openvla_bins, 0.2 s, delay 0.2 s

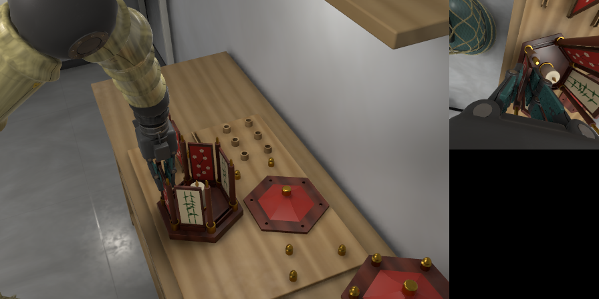R -145 66 1180, 5 76 64, 93 -28 25, 16. Base. Camera 974, -5 -76 -65

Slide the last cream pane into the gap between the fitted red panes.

126 99 112 129 128 128 96 128 128 128
